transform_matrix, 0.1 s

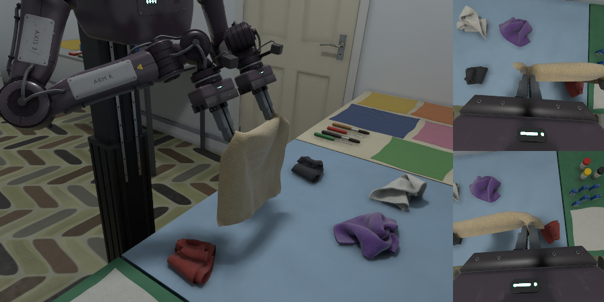R 399 -68 1084, 50 -1 -87, -1 -100 0, 4. L 398 107 1083, 50 -1 -87, -1 -100 0, 4. Base. Camera 853 -688 1425, -53 72 -45, 80 60 2
right matrix: 0.867 -0.012 0.498 0.399 -0.008 -1.000 -0.010 -0.068 0.498 0.004 -0.867 1.084; gripper: 0.004
left matrix: 0.868 -0.007 0.497 0.398 -0.006 -1.000 -0.005 0.107 0.497 0.002 -0.868 1.083; gripper: 0.004
base: 0.000 0.000 0.000

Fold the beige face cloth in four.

right matrix: 0.867 -0.011 0.497 0.399 -0.007 -1.000 -0.010 -0.068 0.497 0.005 -0.867 1.085; gripper: 0.000
left matrix: 0.867 -0.004 0.498 0.398 -0.003 -1.000 -0.004 0.107 0.498 0.002 -0.867 1.084; gripper: 0.000
